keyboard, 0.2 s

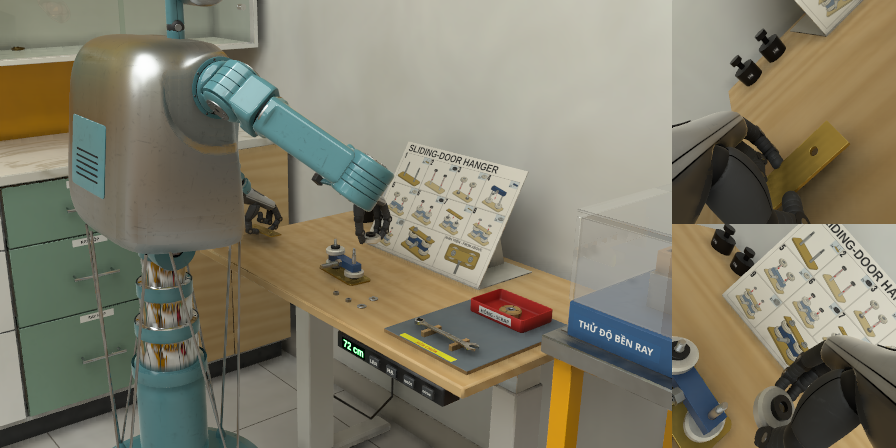R 81 629 1875, 0 100 0, 67 0 74, 41, tips 15 19 124, 21 75 125, 4 75 125. L -200 732 2191, 0 100 -1, -81 0 -59, 17, tips 17 -25 106, 17 -68 108, 6 -45 63. Base. Camera 749, 0 31 95, 100 0 0

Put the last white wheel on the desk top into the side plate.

R> a28 w13 e1 x15 L> x15
